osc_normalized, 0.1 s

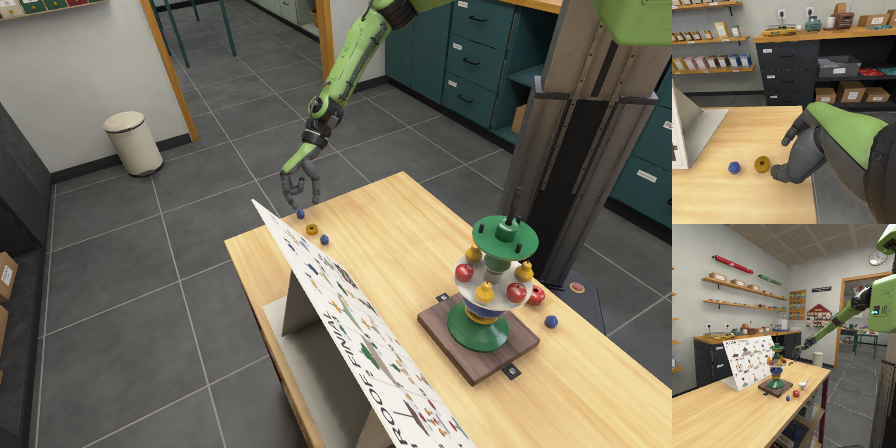R 338 -625 833, 47 34 -82, 54 -84 -4, 21, tips 15 22 125, 15 72 126, 7 43 74, -10 40 66. Camera 975 -286 1403, -68 -28 -67, -31 95 -8

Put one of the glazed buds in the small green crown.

[-0.105, -0.091, -0.015, -0.011, -0.015, 0.011, 0.58, 0.000, 0.000, 0.000, 0.000, 0.000, 0.000, 0.000, 0.000, 0.000, 0.000, 0.000, 0.000]
